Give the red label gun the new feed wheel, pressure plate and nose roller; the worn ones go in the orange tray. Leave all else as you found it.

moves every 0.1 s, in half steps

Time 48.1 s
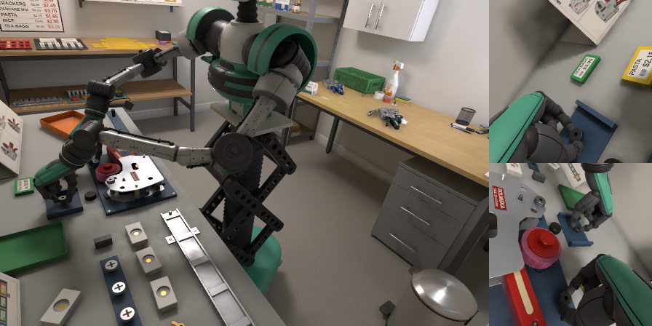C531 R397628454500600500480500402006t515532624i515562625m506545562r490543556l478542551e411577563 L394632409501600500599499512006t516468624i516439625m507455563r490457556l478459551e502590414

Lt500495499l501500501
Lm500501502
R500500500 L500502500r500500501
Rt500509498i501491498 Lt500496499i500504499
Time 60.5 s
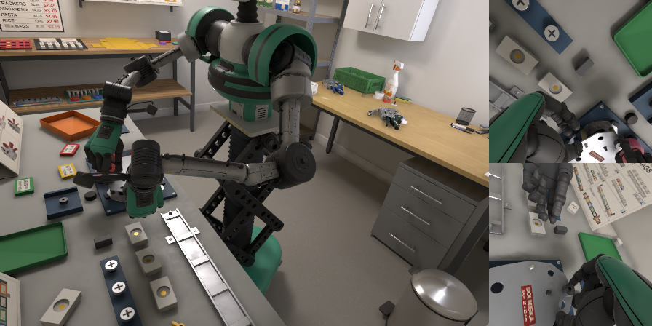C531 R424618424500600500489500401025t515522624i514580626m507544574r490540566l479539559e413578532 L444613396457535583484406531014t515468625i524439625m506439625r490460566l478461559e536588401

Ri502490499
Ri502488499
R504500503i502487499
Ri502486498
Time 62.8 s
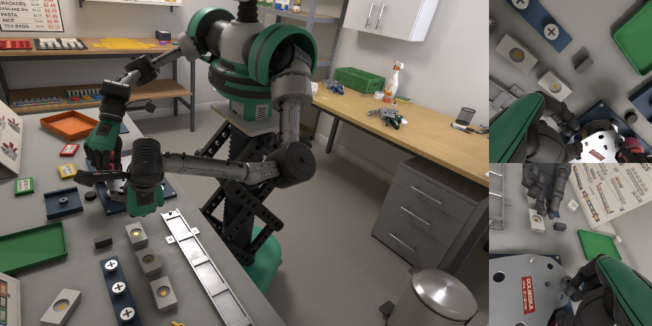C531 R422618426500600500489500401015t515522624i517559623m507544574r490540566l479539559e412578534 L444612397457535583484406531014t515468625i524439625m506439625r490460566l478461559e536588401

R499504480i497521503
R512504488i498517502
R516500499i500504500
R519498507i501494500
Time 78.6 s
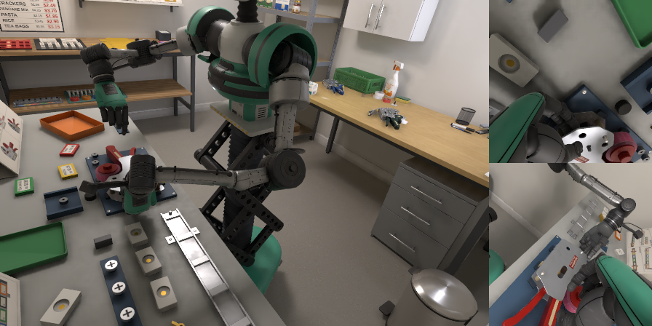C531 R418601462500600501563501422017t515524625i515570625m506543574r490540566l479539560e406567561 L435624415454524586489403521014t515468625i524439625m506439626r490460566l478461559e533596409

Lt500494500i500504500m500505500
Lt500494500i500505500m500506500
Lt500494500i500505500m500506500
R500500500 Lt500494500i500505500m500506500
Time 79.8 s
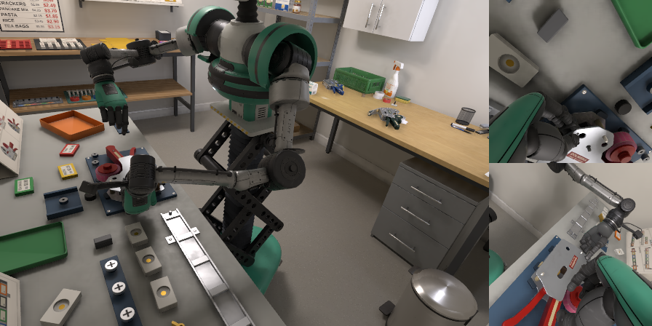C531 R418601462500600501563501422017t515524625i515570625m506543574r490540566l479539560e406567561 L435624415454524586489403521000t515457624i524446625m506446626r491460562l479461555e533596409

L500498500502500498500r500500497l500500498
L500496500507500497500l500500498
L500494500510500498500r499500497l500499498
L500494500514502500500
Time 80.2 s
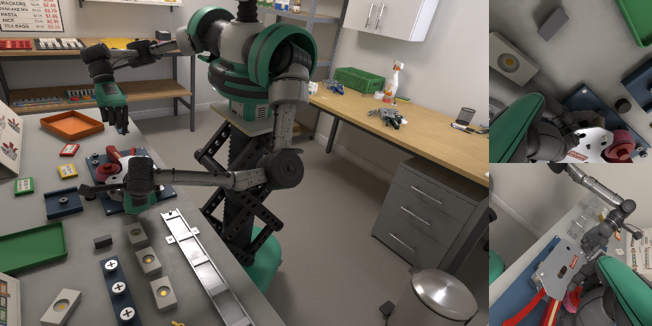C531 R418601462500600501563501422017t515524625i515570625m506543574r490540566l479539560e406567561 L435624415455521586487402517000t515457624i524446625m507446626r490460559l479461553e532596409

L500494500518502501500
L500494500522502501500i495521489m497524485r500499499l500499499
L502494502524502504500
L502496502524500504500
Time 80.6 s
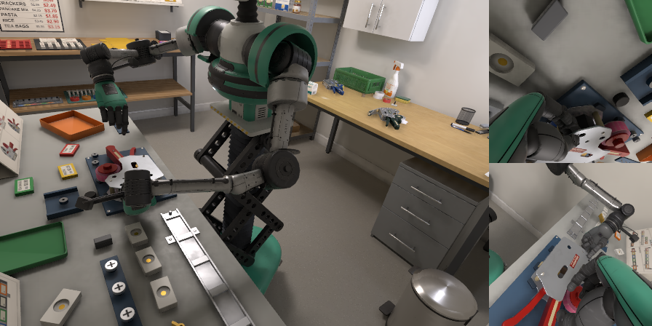C531 R418601462500600501563501422017t515524625i515570625m506543574r490540566l479539560e406567561 L435622415456506589489401501000t515457624i523447625m507446626r490459557l478459552e530597410

L502494502524500504500r500499499l500499499
L500492502521500505500
L500490502515500504500
L502490502510500504500r500498499
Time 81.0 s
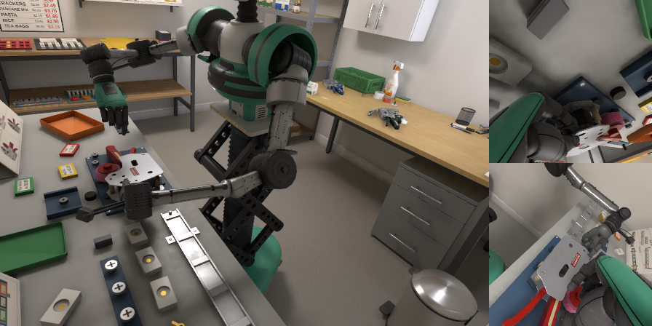C531 R418601462500600501563501422017t515524625i515570625m506543574r490540566l479539560e406567561 L435621415455495589491401490000t514458624i523447624m507446625r490458556l478458551e528598412

L502490500
hold
L500498500
hold
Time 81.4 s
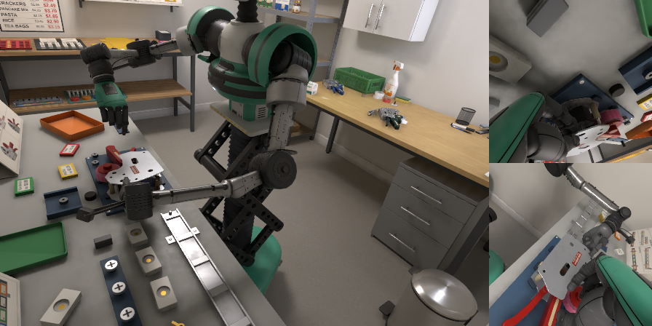C531 R418601462500600501563501422017t515524625i515570625m506543574r490540566l479539560e406567561 L435620415455493589492401488000t514458624i523447624m507446625r490457556l478458551e528598412

Rt500498500i500502501
L512488488502484500500
Rt500498500 L527476472502464500500
L540470462502450500500
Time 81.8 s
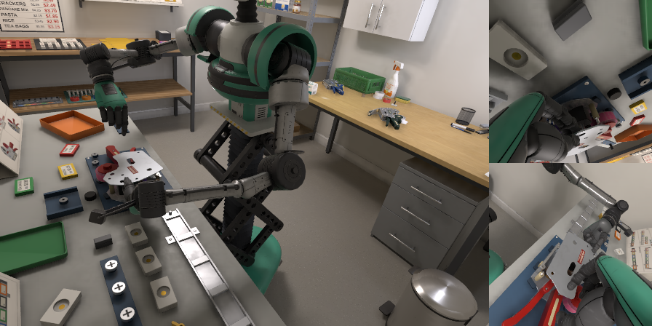C531 R418601462500600501563501422020t515522625i515572626m506543574r490540566l479539560e406567561 L437618412445493583493401487000t514458624i523447624m507446625r490457556l478458551e535599412

L545468458502446500500
L547470459504444501500
L549474459504444501500
L549480461504444501500
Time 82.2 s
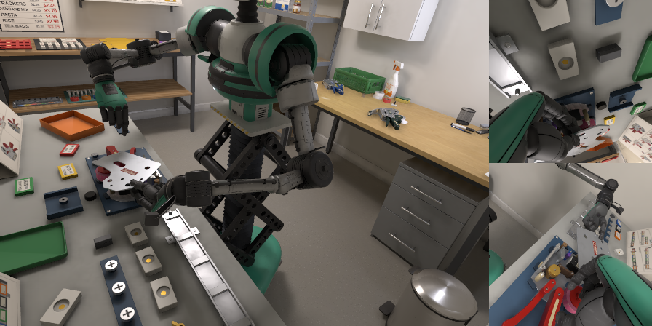C531 R418601462500600501563501422021t515522625i515572626m506543574r490540566l479539560e406567561 L446611401415492552500401484000t514458624i523447624m507446625r490457556l478458551e554600419

R500500500500498500500 L551482459502444500500
R516504488500484500500 L551482461502444500500
R535512473498466500500 L549482461502444500500
R547520461498452500500 L547482461504444503500
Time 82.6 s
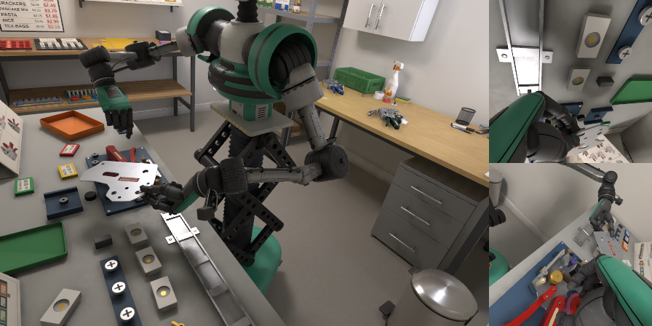C531 R423603458500600500574500433021t515522625i515572626m506543574r490540566l479539560e406569556 L455607391401492515505401484000t514458624i523447624m507446625r490457556l478458551e568600430

R549526457500448500500 L547484459504444503500
R549530457500446500500 L547482461502444500500t509457472i496519490m497523485
R547536461500446500500 L545482460502444500500
R542540466500448500500 L540482464502448502500e494520562
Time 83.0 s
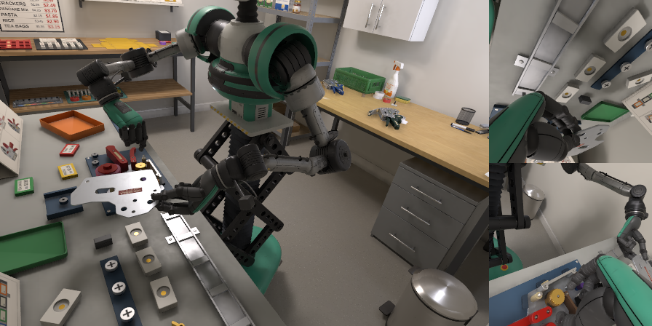C531 R431608450500600500592500461021t515522625i515572626m506543574r490540566l479539560e408572540 L464604383402492481511402486000t515458624i524448624m507447625r490457556l478458551e574601442

R535538471500454502500 L535484469502454502500e469534568
R521526481500470502500 L523490481502470500500e466528551
Le480514525
R500500500498498500500
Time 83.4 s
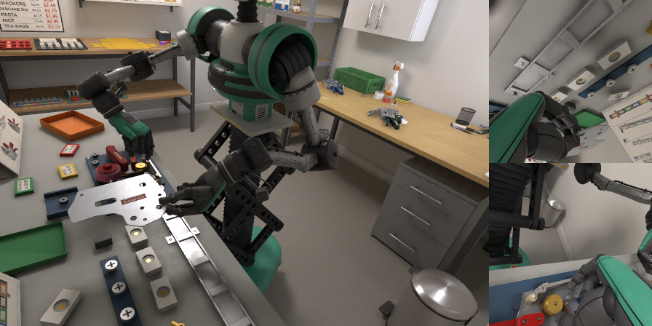C531 R436614446499600500599501483021t515522625i515572626m506543574r490540566l479539560e411573530 L469602377409492460514402488000t515458624i524448624m507447625r490457556l478458551e570606452

R500500502 L498500502500500502500
hold
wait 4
L500498502
hold
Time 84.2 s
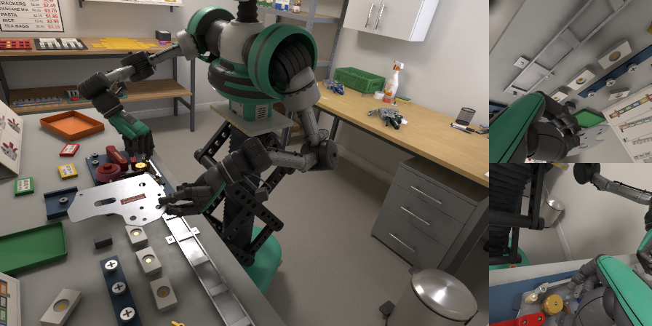C531 R436614446500600499598500483021t515522625i515572626m506543574r490540566l479539560e411573530 L469602377409491460515402488000t515458624i524448624m507447625r490457556l478458551e570606452

hold
hold
R500516502502498500500
R500530502
R500536502502498500500
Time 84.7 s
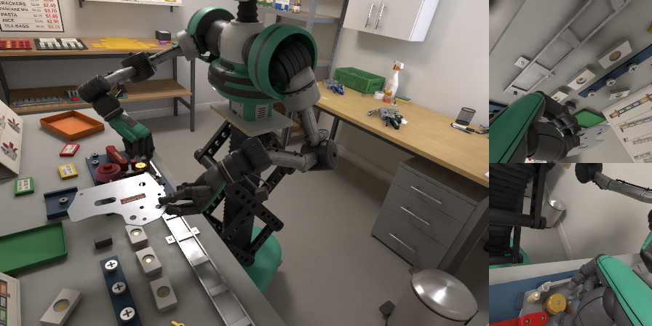C531 R436617446500600500599500483021t515522625i515572626m506543574r490540566l479539560e412574530 L469602377409491460515402488000t515458624i524448624m507447625r490457556l478458551e570606453

R500530502e502504500
R502522502
R500516500
hold
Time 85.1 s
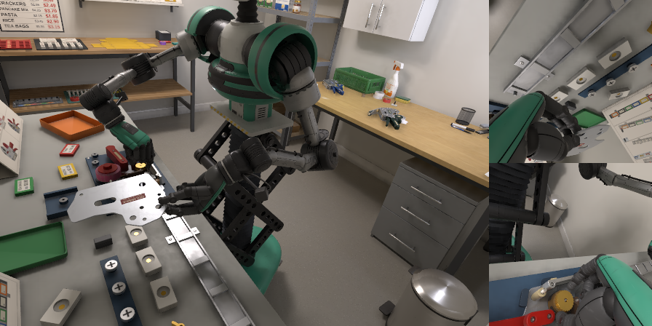C531 R436622447500600500599500484021t515522625i515572626m506543574r490540566l479539560e412575530 L469602377409491460515402488000t515458624i524448624m507447625r490457556l478458551e570606453

R500504500
hold
hold
Rt500506500i500493500
Rt501506499i501493499
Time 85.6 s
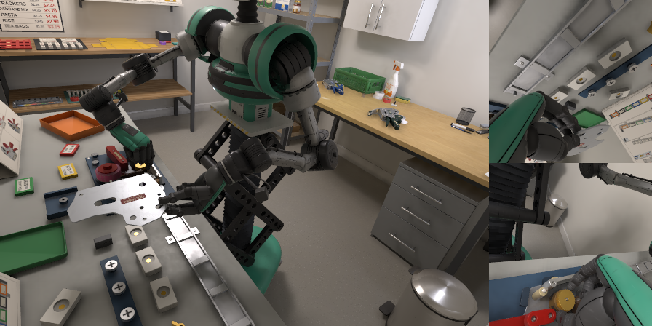C531 R436623446500600500599500484016t515525625i515569626m506543574r490540566l479539560e412575530 L469602377409491460515402488000t515458624i524448624m507447625r490457556l478458551e570606453

Rt500503500i500496500
Rt500503499i500495499
Rt501508498i501490497m500500498r500500498l500500499
Rt501514497i502485496m500500497r500500497l501500497
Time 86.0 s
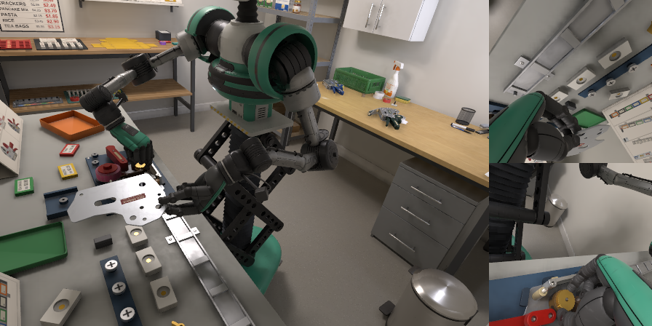C531 R436623446500600500599500484014t515526624i515566625m506543573r490540565l478539559e412575530 L469602377409491460515402488000t515458624i524448624m507447625r490457556l478458551e570606453

R500498502t501515496i502484495m500500497
R500494502i502485496m500500497r500500497l501501497
R500490500m500500497r500500497
R500484500m500500497l500500498
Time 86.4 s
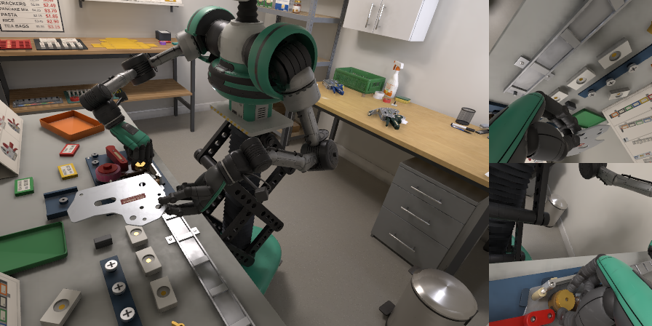C531 R436622447500600500599500484013t515527624i515566625m506544570r491540561l479540556e412575530 L469602377409491460515402488000t515458624i524448624m507447625r490457556l478458551e570606453

R500474500500506500500m500500497r500500497l500500498
R500458500500518500500
R488456502500534500500m500500497r500501497l500501498
R467470507500548500500
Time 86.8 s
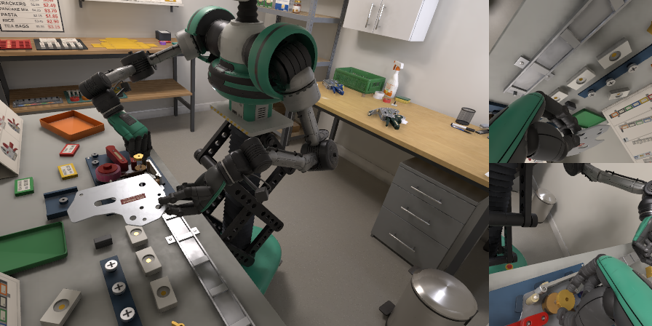C531 R434614447499600501595501468013t515527624i515566625m507544565r491541558l479541553e410573533 L469602377409491460515402488000t515458624i524448624m507447625r490457556l478458551e570606453

R450488510500558500500m500500497r499501498l500501498
R441496513498560500500
R439498513498560500500
R437498512500560500500m500501499r500502499l500501499e489492559
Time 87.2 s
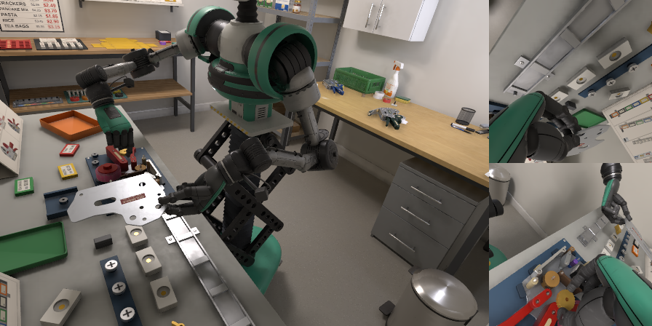C531 R422613449500600500573500432013t515527624i515566625m507544563r490541557l478541551e408573545 L469602377409491460515402488000t515458624i524448624m507447625r490457556l478458551e570606453

R437500512500560502500
R437500512500560502500
R439498513500560502500
R439498513498560500500
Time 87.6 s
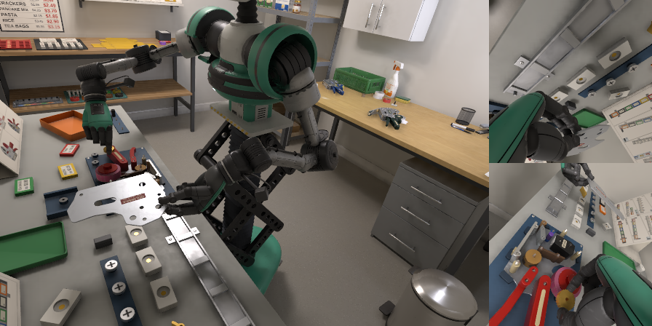C531 R411613452500600501543501410013t515527624i515566625m507545563r490543556l478542551e407572555 L469602377409491460515402488000t515458624i524448624m507447625r490457556l478458551e570607452

R441500513498558502500
R444504511500558502500
R454514509500558502500
R470528508500558500500 L500500500
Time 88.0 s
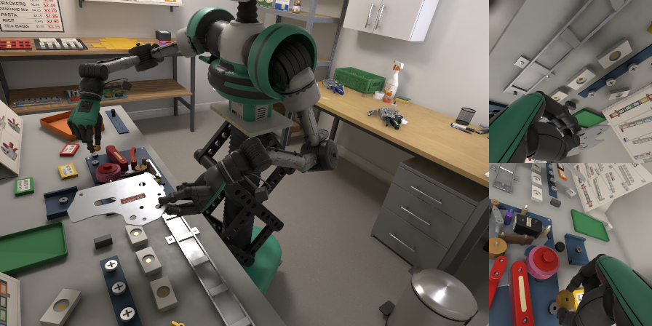C531 R399615454500600500497500400013t515527624i515566625m507545563r490543556l478542551e408571562 L469602377409491460515402488000t515458624i524448624m507447625r490457556l478458551e570607452

R485530504500544500500
R496516501500522500500
R500502500500506502500 Lt509456471i495518491m498523486
hold
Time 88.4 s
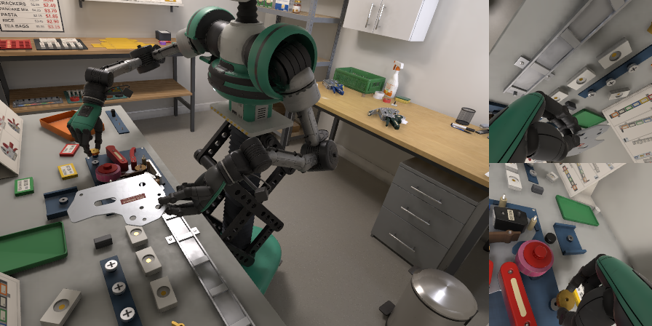C531 R398618454500600500482500402013t515527624i515566625m507545563r490543556l478542551e409573563 L469602377409491460515402488000t515458624i524447624m506447625r490457556l478458551e570607452

R500500500
hold
R500508500
R500524502
R502532502
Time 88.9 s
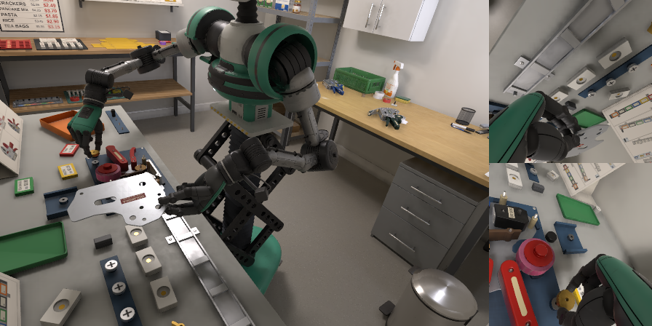C531 R398619454500600500482500402013t515527624i515566625m507545563r490543556l478542551e409574563 L469602377409491460515402488000t515458624i524447625m506447625r490457556l478458551e570607452

R502528500
R500520500
R500516500
R500512500
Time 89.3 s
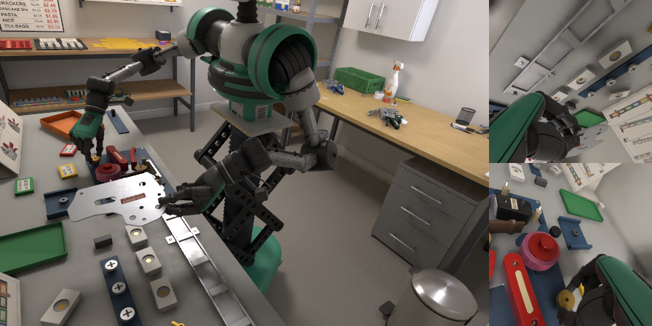C531 R398625454500600500482500402013t515527624i515566625m507545563r490543556l478542551e410576563 L469602377409491460515402488000t515458624i524447625m506447625r490457556l478458551e570607452

Re498496500
hold
hold
hold
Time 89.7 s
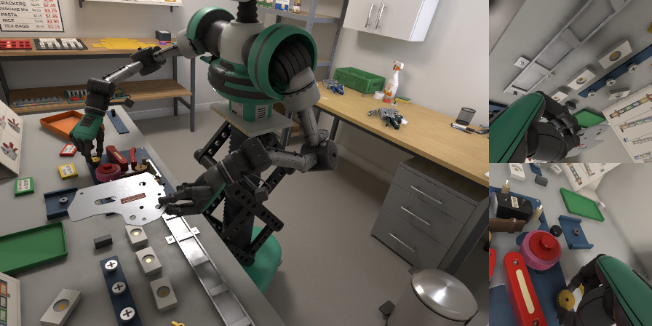C531 R398626454500600500482500402013t515527624i515566625m507545563r490543556l478542551e410575563 L469602377409491460515402488000t515458624i524447625m506447625r490457556l478458551e570607452

Rt500507498i501492498
R500498500t501500500i500499500
R500496500t500499500i500501500
R500494500t500499500i500502500
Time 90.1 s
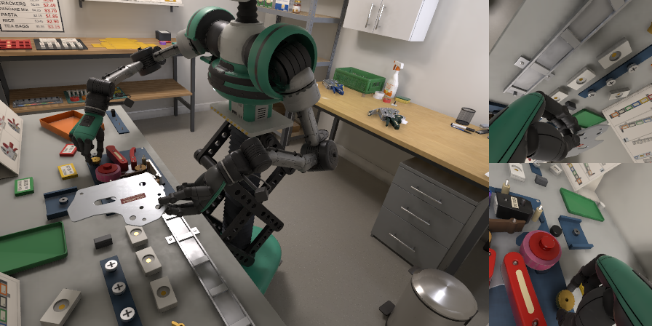C531 R398626454500600500482500402016t515525624i515568626m507545563r490543556l478542551e410575563 L469602377409491460515402488000t515458624i524447625m506447625r490457556l478458551e570607452

R500492500t500499500i500502500
R500490500t500498500i500502500
R500484500t500495500i500505500m500499504r500499504l500498503
R500476500t500496500i500504500m500498507l500499503
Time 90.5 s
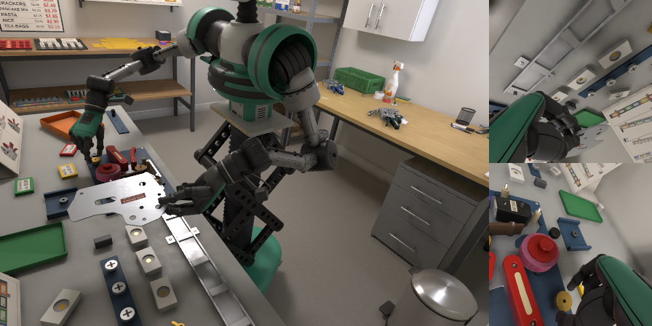C531 R398624454500600500482500402020t515523624i515571626m507544564r490542557l478542551e409574563 L469602377409491460515402488000t515458624i524447625m506447625r490457556l478458551e570607452

R500460500500492500500m500499508r500497504l500499503
R502448500500478500500m500500506r500499505l501498504
R506442499500462498500m500501504r500499505
R515446496500450498500m500500502r500500504l501499503 Li495519490m498522487
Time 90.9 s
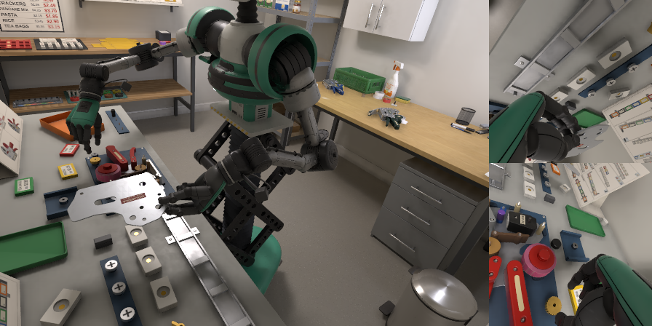C531 R399613454500600500501500400023t515520624i515573626m507543573r490540564l479539557e408571562 L469602377409491460515402488000t515458624i524447625m506447625r490457556l478458551e570607452

R534464491500442498500m500500502
R550482490500440498500r500500502l500500502
R563494488500440498500r500500501
R567498486500440500500
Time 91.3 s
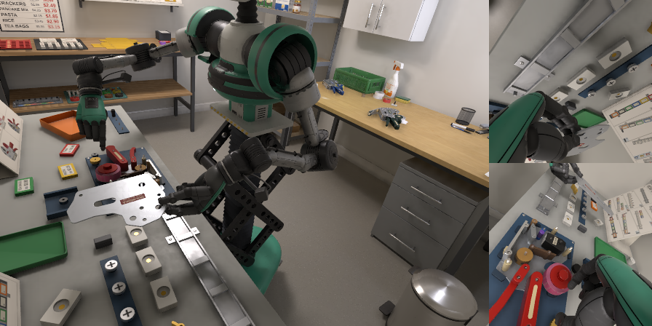C531 R409610452500600500542500409023t515520624i515574626m507543574r490540566l479539559e407570557 L469602377409491460515402488000t515458624i523447625m507446625r490457556l478458551e570607452

R569500487500440500500
R569500487500440498500e502500452
R569500487500440498500
R569500487500442500500
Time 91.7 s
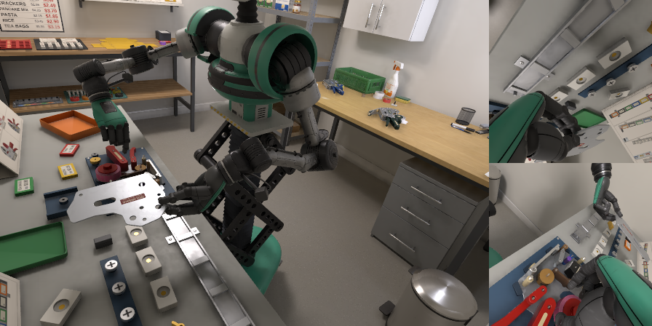C531 R423610449500600500576500435023t515520624i515574626m507543574r490540566l479539559e407571547 L469602377409491460515402488000t515458624i523447625m507446625r490457556l478458551e570606452

R569502487500442500500
R565504488502442500500
R550516492502442498500
R531528495500448498500
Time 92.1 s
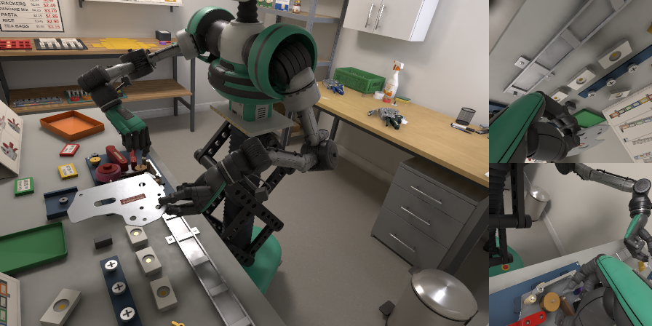C531 R435612447500600500596500471023t515520624i515574626m507543574r490540566l479539559e409572535 L469602377409491460515402488000t515458624i523447625m507446625r490457556l478458551e570606453

R514522498500468500500
R506508499500488500500
hold
hold
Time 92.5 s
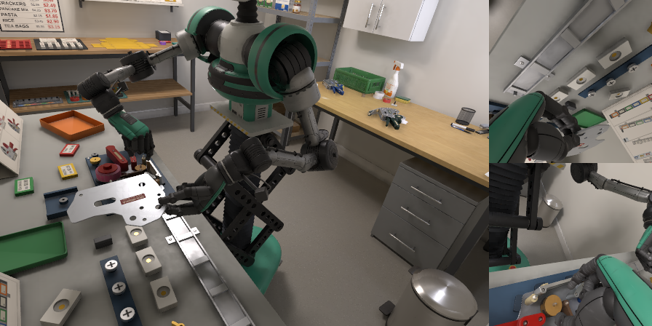C531 R436614446500600500598500480023t515520624i515574626m507543574r490540566l479539559e411572531 L469602377409491460515402488000t515458624i523447625m507446625r490457556l478458551e570606452

R500522502i500499500
R498542502500500502500
R498548502
R498536502
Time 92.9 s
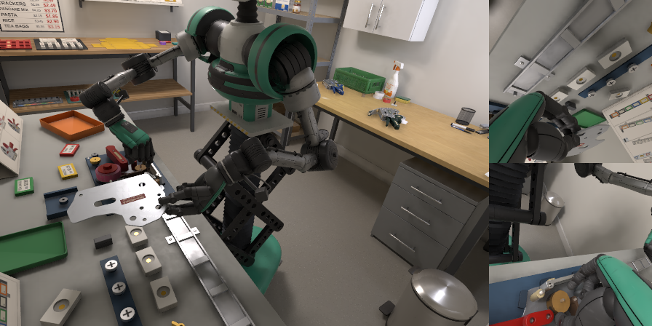C531 R435621446500600500598500480023t515520624i515573626m507543574r490540566l479539559e412575531 L469602377409491460515402488000t515458624i523447625m507446625r490457556l478458551e570606452

R500526502e502504502 Lm497523486
R500520500e500500502
hold
R500504500
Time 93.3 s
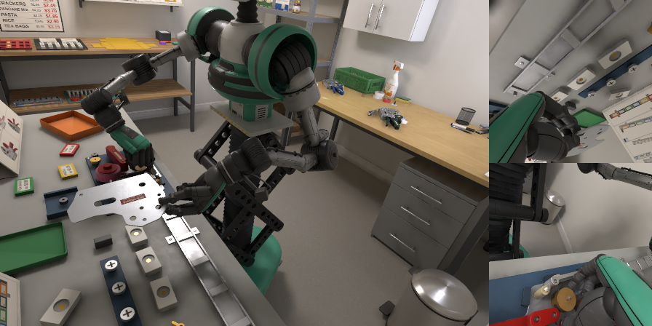C531 R435625446500600500598501480023t515520624i515573626m507543574r490540566l479539559e412576531 L469602377409491460515402488000t515458624i523447625m507446625r490457556l478458551e570606452

Rt500501501
hold
Rt500502500i500496500
Rt500507500i500494500
Rt500503499i500498499
Rt501506499i501495499m500500499r500500499
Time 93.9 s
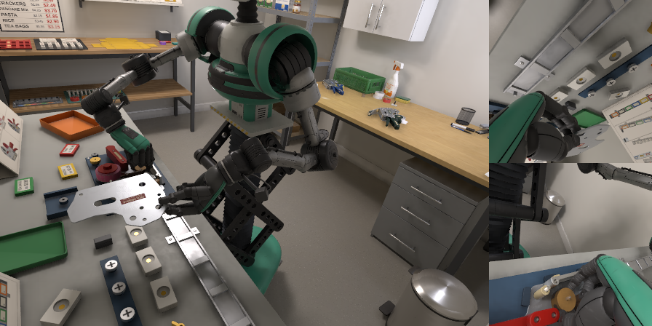C531 R436625446499600500598501480017t514524625i515570625m507543574r490540566l479539559e412576531 L469602377409491460515402488000t515458624i523447625m507446625r490457556l478458551e570606452

Rt501509498i501491498m500500497r500500497l501501498
Rt501511498i501489498
Ri501489497m500500497r500500497l501500497
R500496500t501512497i501487497m500500497r500500497l500500498
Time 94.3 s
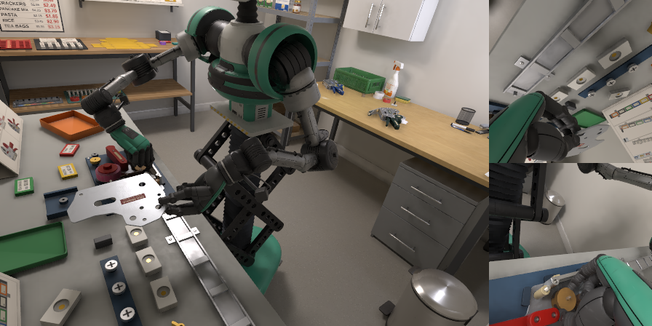C531 R436625446500600500598500480015t515526624i515569625m507543570r490540562l479539556e412576531 L469602377409491460515402488000t515458624i523447625m507446625r490457556l478458551e570606452

R500492500m500500497r500500497l500500498
R500486500i502488497m500500497r500500497l500500498
R500482502
R502466500m500500497r500501497l500501498
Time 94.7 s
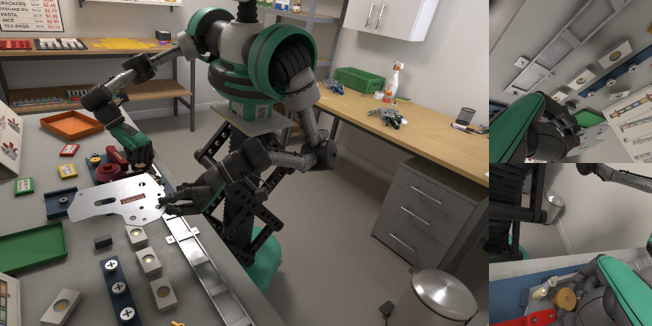C531 R435622446499600500598501480015t515526624i515569625m507543567r490540559l479540554e412575531 L469602377409491460515402488000t515458624i523447625m507446625r490457556l478458551e570606452

R500450500
R495440503500504500500m500500497l500501498
R486442512500510500500m500501498r499501499l500501498
R458458536500516498500
